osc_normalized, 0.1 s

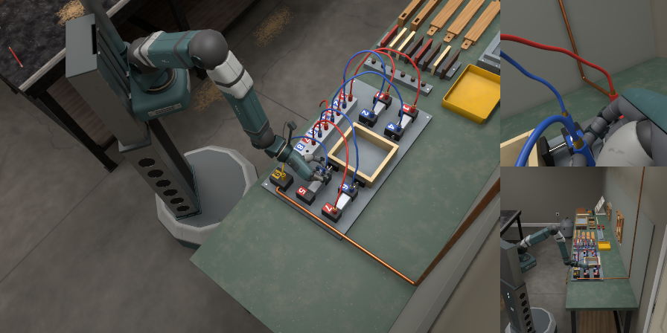R 518 -423 905, 85 -8 -53, -7 -100 3, 1, tips 19 34 106, 19 56 108, 7 45 62. Base. Camera 326 -1014 2100, -3 50 -87, 96 -22 -16

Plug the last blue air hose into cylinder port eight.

[0.003, -0.001, -0.012, 0.000, 0.000, 0.000, 1.00, 0.000, 0.000, 0.000, 0.000, 0.000, 0.000, 0.000, 0.000, 0.000, 0.000, 0.000, 0.000]
